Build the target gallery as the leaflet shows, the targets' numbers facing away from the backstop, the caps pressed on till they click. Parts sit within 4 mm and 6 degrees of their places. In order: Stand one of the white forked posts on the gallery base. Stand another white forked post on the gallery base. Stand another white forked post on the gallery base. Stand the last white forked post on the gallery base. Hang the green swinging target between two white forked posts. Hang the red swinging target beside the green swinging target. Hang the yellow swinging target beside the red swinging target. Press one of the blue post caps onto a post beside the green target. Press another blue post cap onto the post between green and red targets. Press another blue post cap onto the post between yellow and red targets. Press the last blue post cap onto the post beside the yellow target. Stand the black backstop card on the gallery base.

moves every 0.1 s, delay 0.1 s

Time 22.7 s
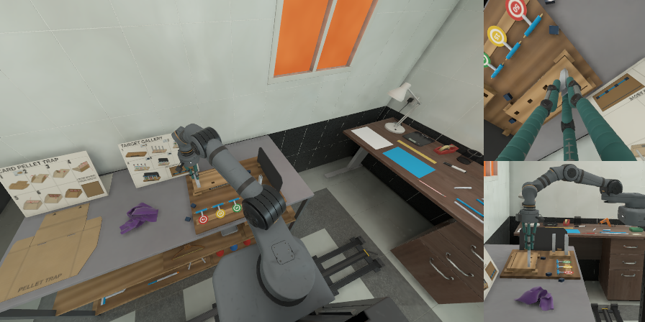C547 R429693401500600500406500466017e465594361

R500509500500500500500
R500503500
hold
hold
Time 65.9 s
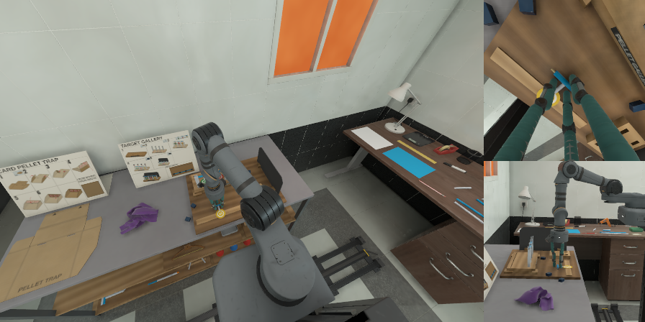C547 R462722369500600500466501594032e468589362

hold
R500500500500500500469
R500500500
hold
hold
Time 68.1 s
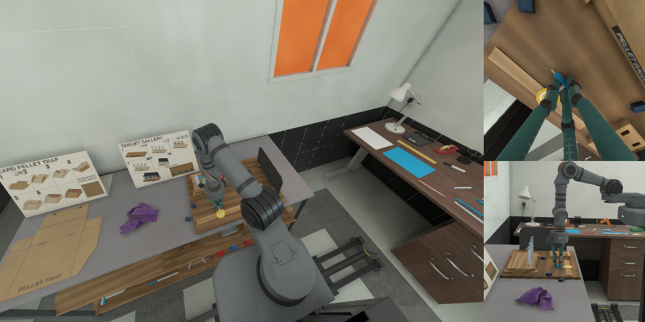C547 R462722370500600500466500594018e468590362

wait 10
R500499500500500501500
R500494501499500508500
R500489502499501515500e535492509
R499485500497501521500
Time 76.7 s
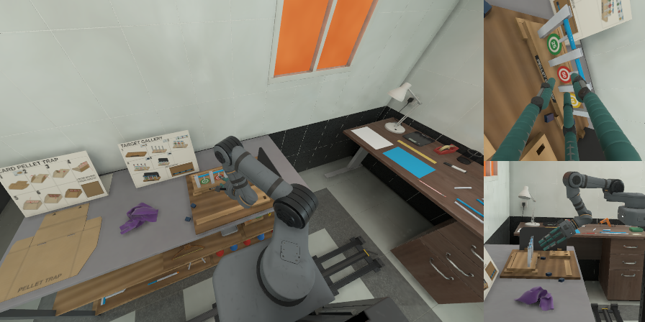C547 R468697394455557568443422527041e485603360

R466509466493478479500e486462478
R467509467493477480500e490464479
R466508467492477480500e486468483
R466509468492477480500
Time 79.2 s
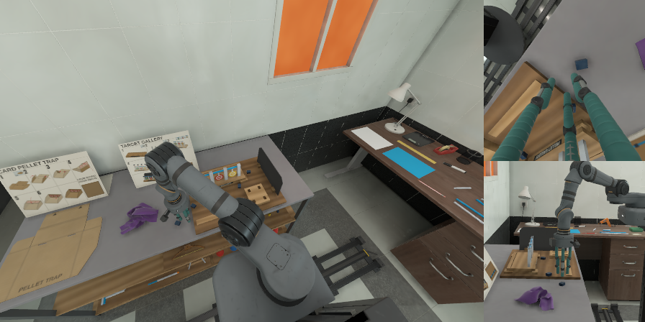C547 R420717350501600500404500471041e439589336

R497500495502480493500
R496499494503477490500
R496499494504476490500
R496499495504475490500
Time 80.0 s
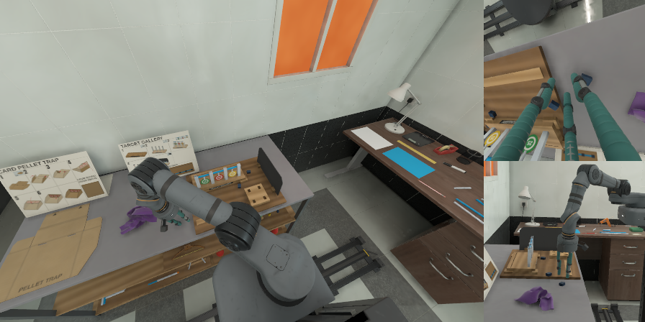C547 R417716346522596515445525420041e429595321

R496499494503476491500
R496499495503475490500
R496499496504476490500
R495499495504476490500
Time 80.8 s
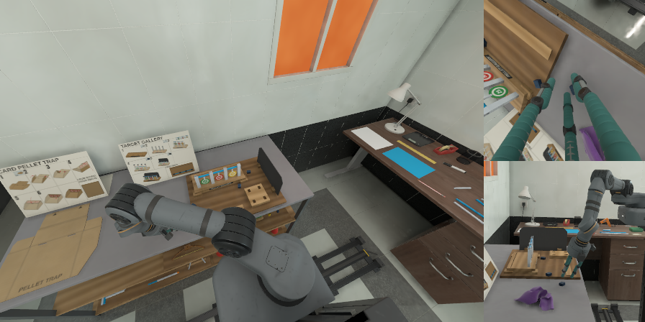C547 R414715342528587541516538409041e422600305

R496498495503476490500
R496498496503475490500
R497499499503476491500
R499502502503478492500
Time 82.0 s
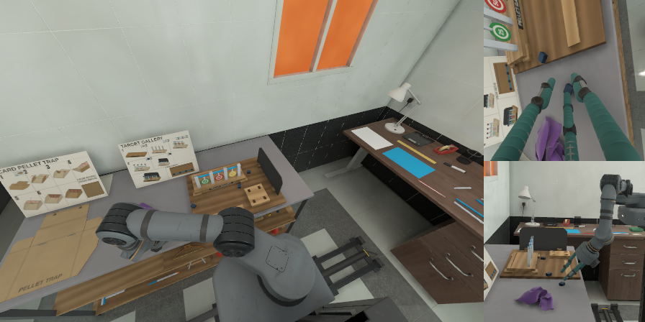C547 R412717342515577562575532442041e420605296

R498499503494522510500
R497499502493522510500
R498499502493522510500
R497499502494523510500
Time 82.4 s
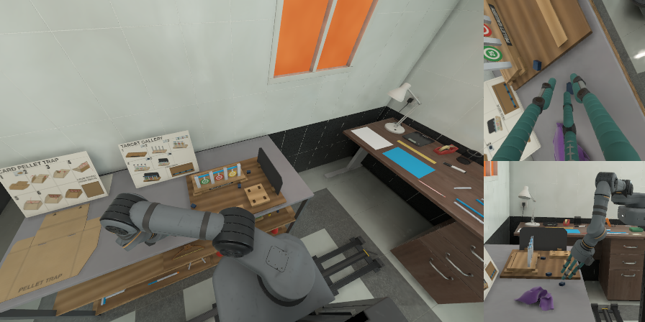C547 R411717343521584551550535421038e421602301

R497498502494523510500
R497498502493523510500
R497498502493523510500
R497499502493523510500
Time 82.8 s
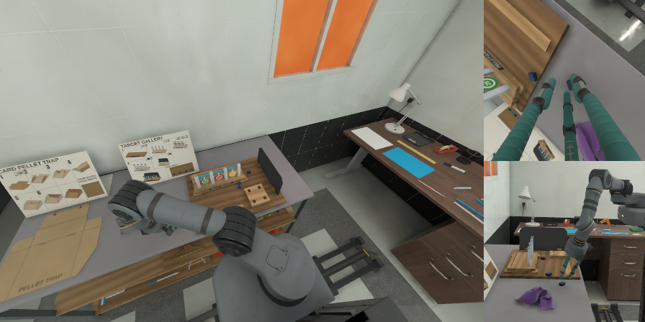C547 R410716344523592533509531406038e424598312

R497499502494523510500
R497498502494523510500
R497498502493522511500
R497498503493523511500
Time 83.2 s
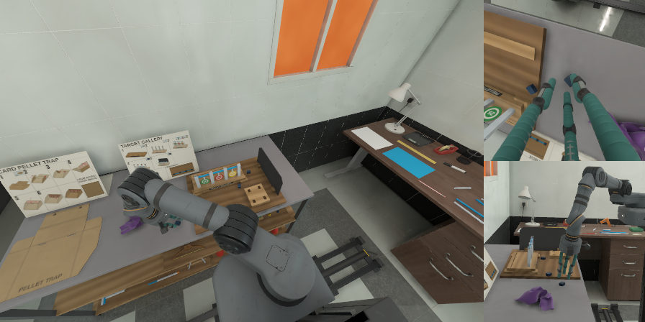C547 R408715344518596519477523406038e427596318

R497498502493523510500
R497498502494522510500
R498499502494521509500
R498501502495517508500
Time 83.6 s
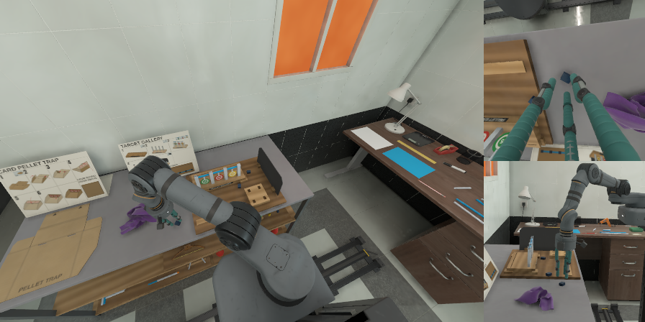C547 R407715345507600506443509418038e432592326

R499505500497510505500
R500508500
R500506499
hold
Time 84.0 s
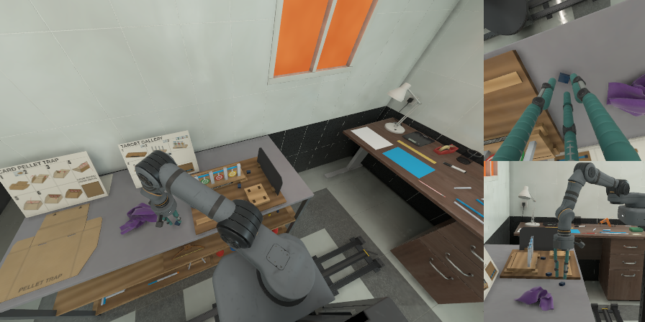C547 R406716346500600501430500429038e434593330

hold
hold
R501505500499499499500
R501509501499498499500
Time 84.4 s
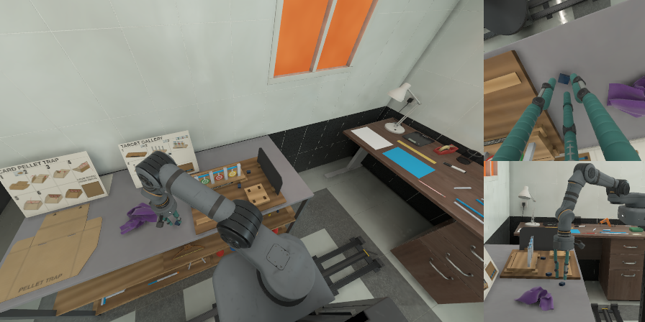C547 R406717345500600501430500429038e434593330

R501514502
R500516501
R500516500
R500513499
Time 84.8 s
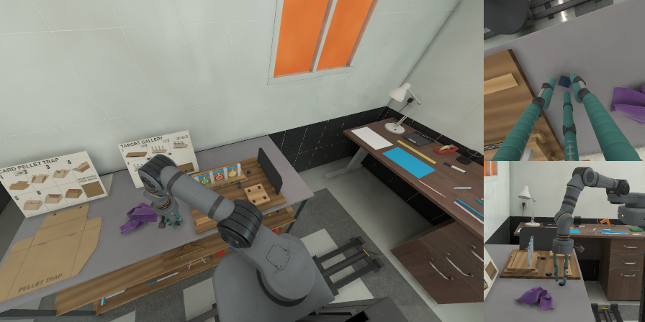C547 R407723346501600499431500427038e433598331

R500508500
hold
hold
R500499500500500500463
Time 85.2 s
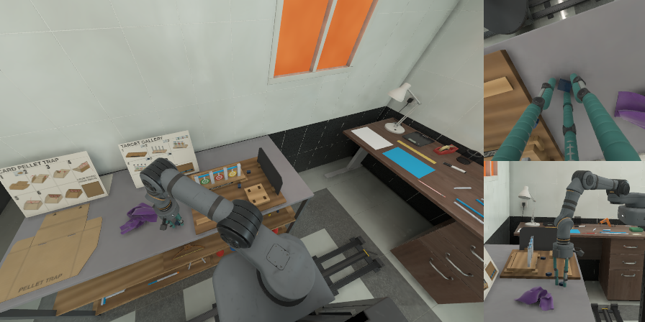C547 R407726346501600500431500427038e433601332

hold
hold
hold
hold
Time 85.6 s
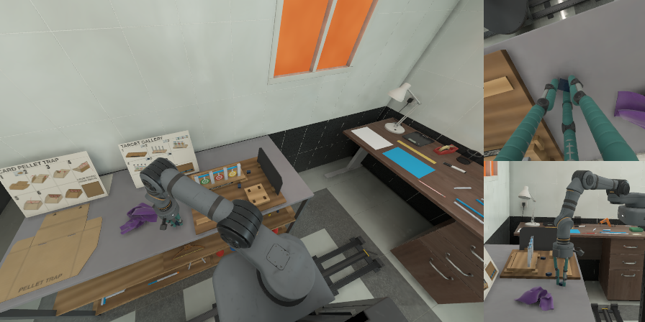C547 R407726346501600500431500427026e433601332

hold
hold
hold
hold
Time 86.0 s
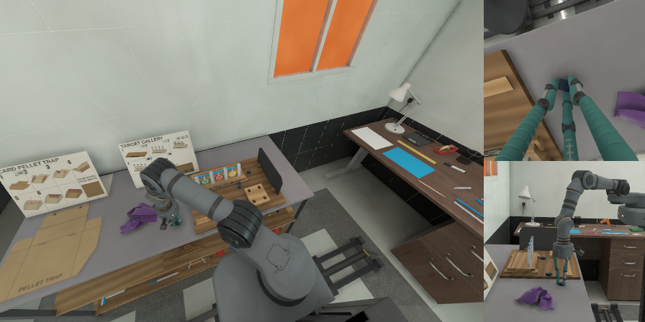C547 R407726346501600500431500427026e433601332

hold
R502484507500497500500
R506466515500493500500
R512457528500489500500
R517456540500487500500
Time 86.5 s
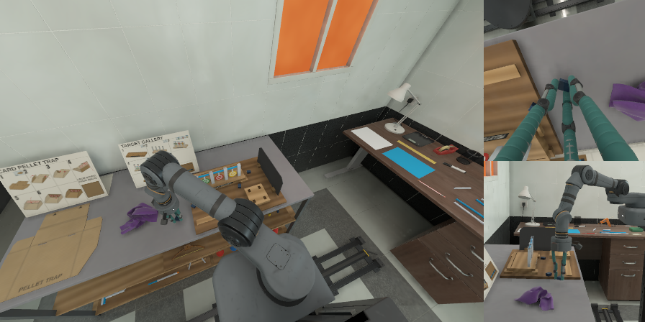C547 R409717350500600500437500423026e435595333

R520458547499486499500
R520459550499485499500
R520461550500485499500
R521463551500485499500
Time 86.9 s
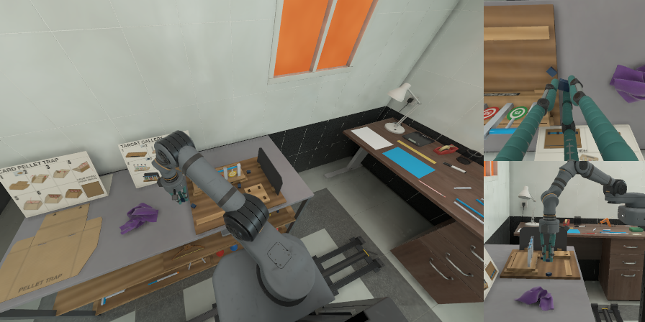C547 R417698370500600500455500411026e448584343

R522466553500485500500
R522470554500485500500
R520483548500487500500
R516497539500490500500
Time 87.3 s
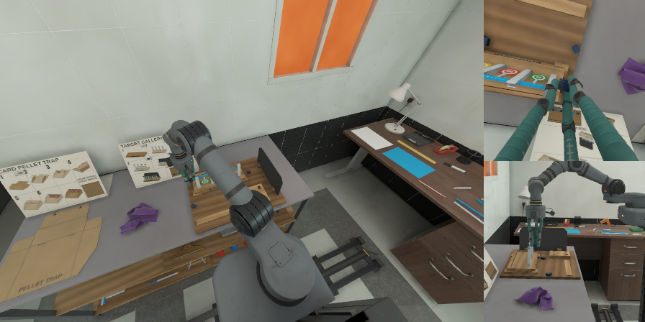C547 R426684392500600500476500403025e459581353

R509505523501494500500
R502507507
R500504500
hold
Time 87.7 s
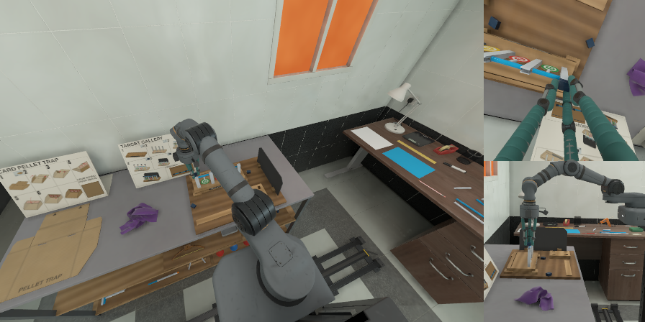C547 R429686400500600500483500401025e463587359

hold
hold
R500502501
R500504501500501500500
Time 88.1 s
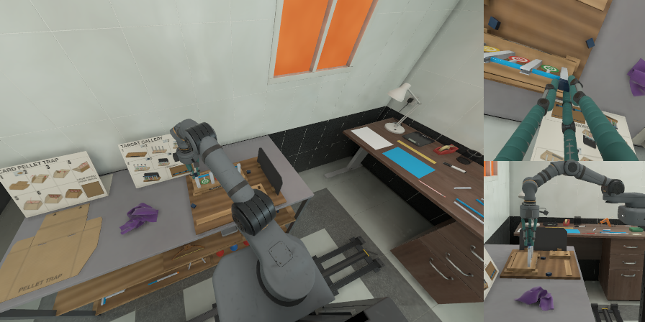C547 R429686400500600500483500401025e462587359

R500506501
R500506500
R500506500
R500506500
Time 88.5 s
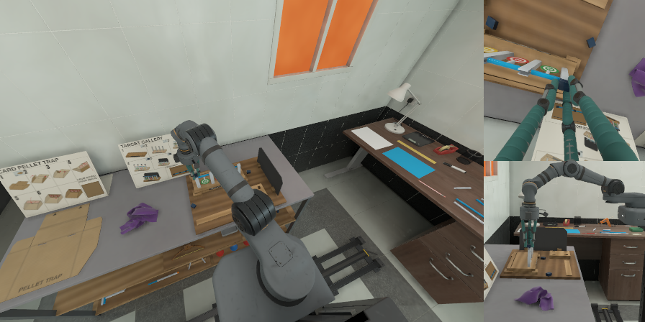C547 R429688400500600500482500402025e462588359

hold
hold
hold
R500504500
R500508500
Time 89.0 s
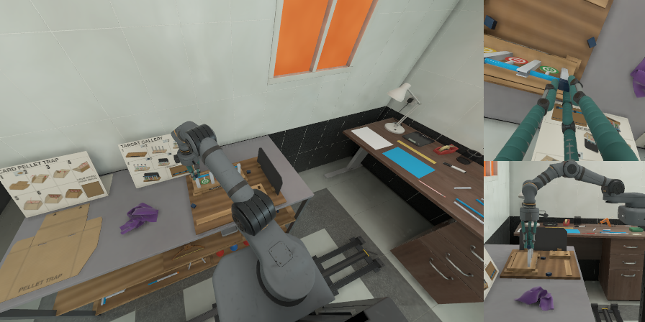C547 R429690401500600500482500402025e462589360

R500510500
R500512500
hold
hold
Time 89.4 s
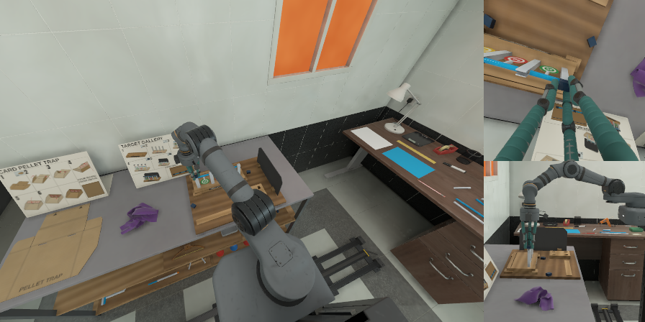C547 R429690401499600501482500402025e461590361

R501508500
R501504499
R501500499
R501497500
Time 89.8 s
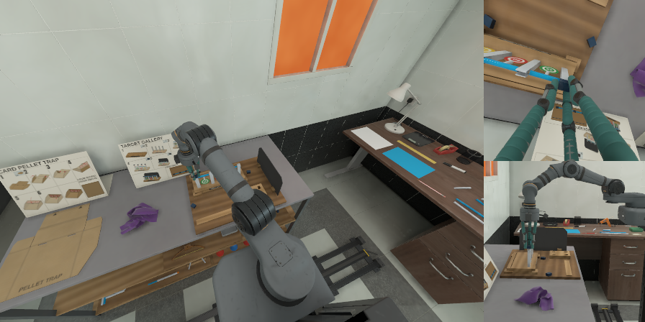C547 R429690401500600500482500402025e462589360

R501497500
hold
R501499500500500499500
hold
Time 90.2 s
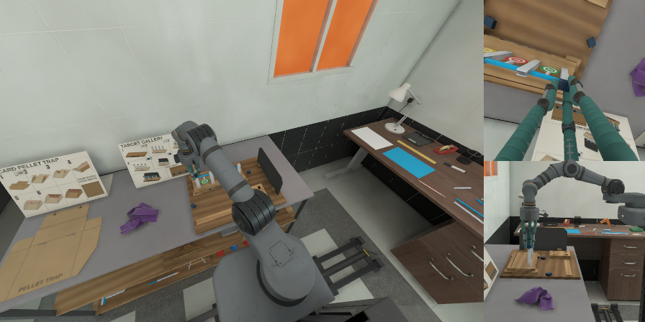C547 R429689401500600500482500402025e462589359

hold
R500502500
R500503500500500500512
hold
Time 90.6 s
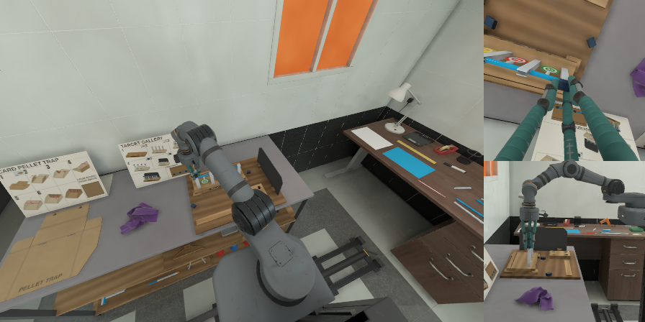C547 R429690401500600500482500402025e462589360

hold
R500500499
hold
hold
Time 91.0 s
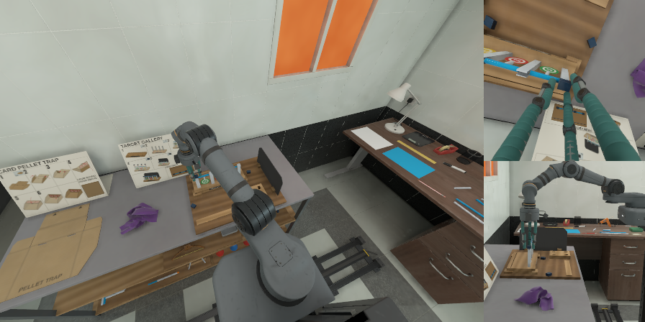C547 R430690401500600500482500402038e462589360

hold
R500487499500502500500
R499477494500506500500
R496487475500514500500
R494506457500522499500
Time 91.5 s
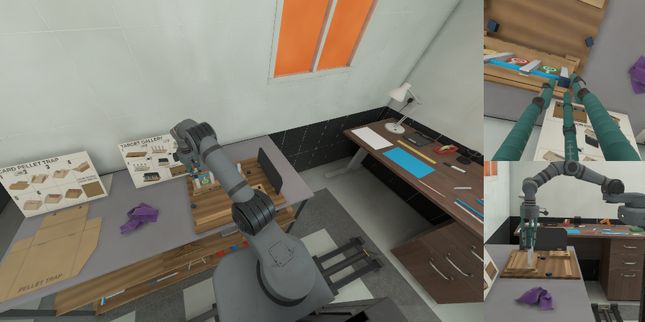C547 R429685399500600500478500402038e463585358

R492521452500526499500e482487475
R493530455500528500500
R495538460499528500500
R497541468499527500500
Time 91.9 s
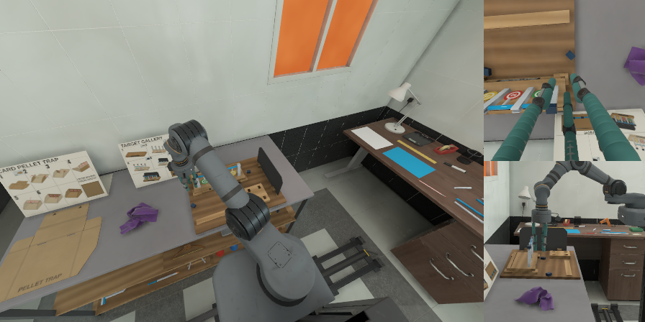C547 R426692381500600500444500417038e457578349

R498541479500524500500
R498535488500519500500
R499525494500511500500
R500514499
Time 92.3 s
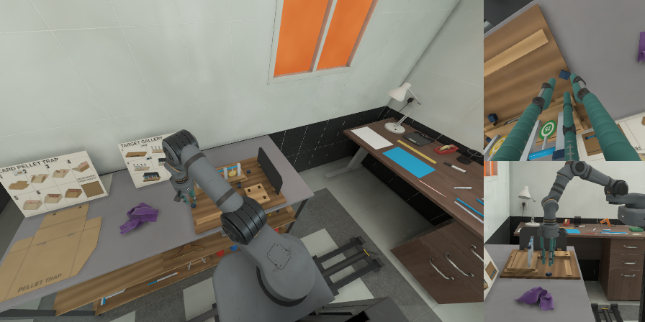C547 R425709370501600500419500442038e449587347

R500505501
R500501501
R500500500
hold
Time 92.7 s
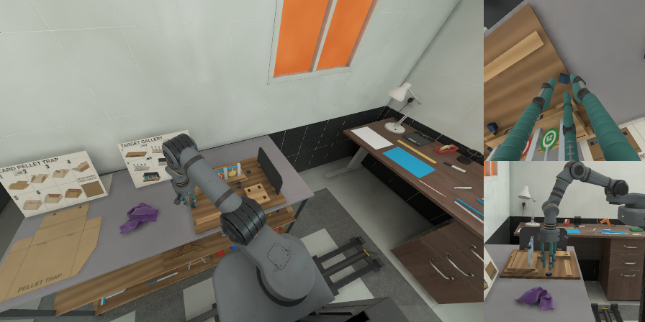C547 R425713370500600500417500444038e448590347

R500502500
R501512500
R501521501
R500521501
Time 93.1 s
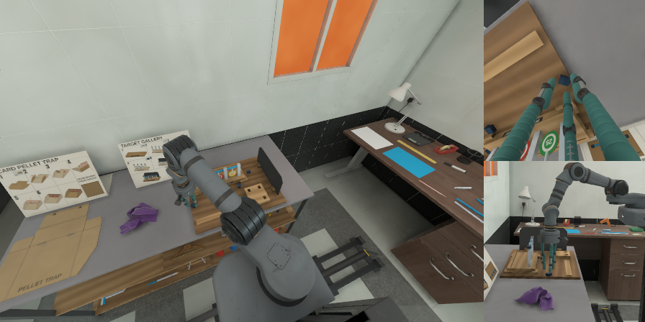C547 R425716370501600500417500444038e447591348

R500515501
R500508500
hold
hold
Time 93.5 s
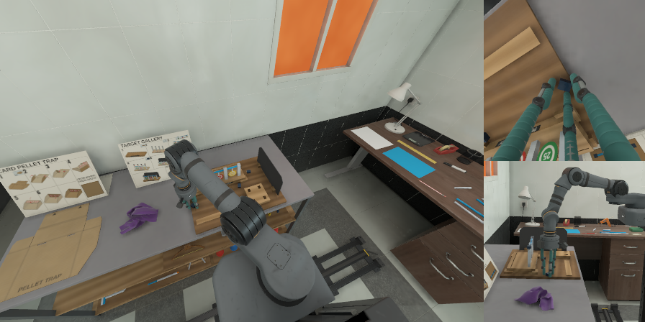C547 R425722370500600500417500444038e446597349

R500500500500499500463
hold
hold
hold
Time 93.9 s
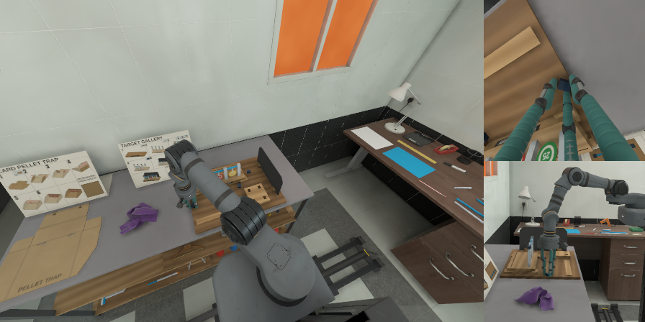C547 R425722370500600500418500443028e446597349

hold
hold
hold
hold
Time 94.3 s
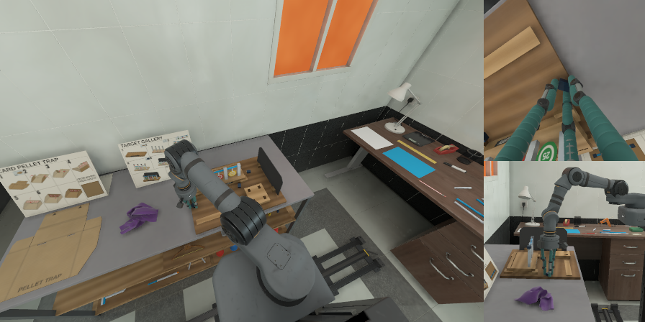C547 R425722370500600500418500443026e446597349

R501483500500497500500
R502465502500492500500
R506452508500486500500
R511447515499482500500
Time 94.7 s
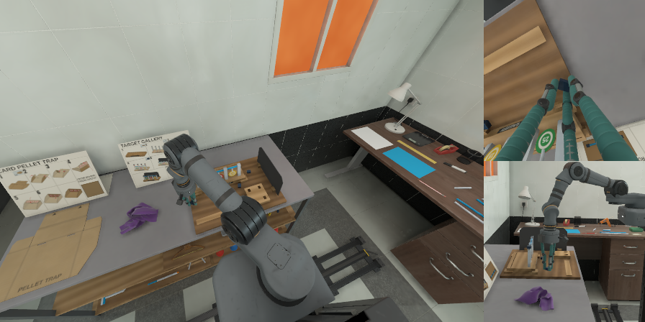C547 R426709372500600501425500434026e450586348

R516449524499480499500
R521454531499479499500
R525461538499479499500
R528469543499479499500
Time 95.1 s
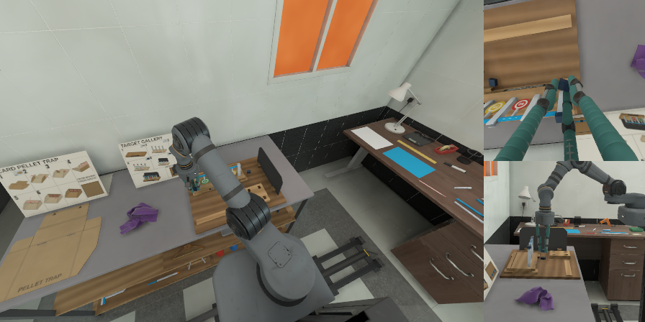C547 R433690382500600500445500416026e459576350

R531477547500479499500
R531485547500479500500
R528497542500482500500
R521508532500486500500
